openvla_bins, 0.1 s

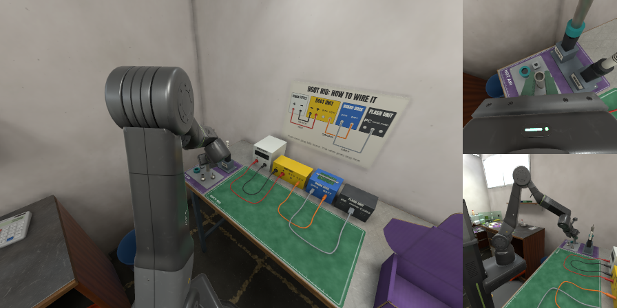R -120 36 837, -31 20 93, 90 -24 35, 19. Base. Head -36 34. Camera 587, 0 -83 -56

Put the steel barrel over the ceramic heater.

132 115 119 128 131 129 1 128 128 128 128 128
